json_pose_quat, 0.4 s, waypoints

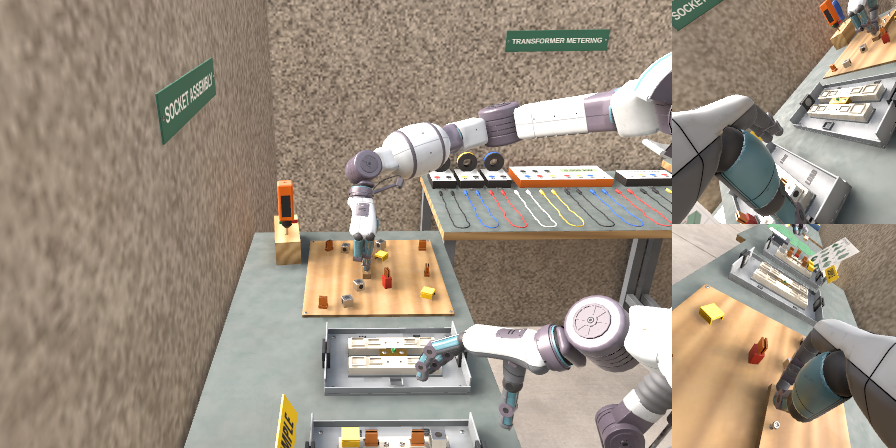R 741 -224 898, 0 0 -100, 8 100 0, 0, tips 22 49 152, 25 67 154, 9 55 88. L 557 345 971, 31 -4 -95, -84 45 -30, 119, tips 21 14 152, 30 -130 154, 6 -130 154. Base. Camera 697 1068 1592, 9 -91 -41, -100 -9 -1
{"right": {"position": [0.741, -0.224, 0.898], "rotation": [0.001, -0.039, -0.999, 0.000], "gripper": 0.000, "thumb": [0.022, 0.049, 0.152], "index": [0.025, 0.067, 0.154], "middle": [0.009, 0.055, 0.088]}, "left": {"position": [0.557, 0.345, 0.971], "rotation": [0.126, -0.515, 0.842, -0.099], "gripper": 0.119, "thumb": [0.021, 0.014, 0.152], "index": [0.030, -0.130, 0.154], "middle": [0.006, -0.130, 0.154]}, "base": [0.000, 0.000, 0.000]}

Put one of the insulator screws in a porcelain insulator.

{"right": {"position": [0.741, -0.224, 0.902], "thumb": [0.022, 0.051, 0.152], "index": [0.025, 0.065, 0.154]}}
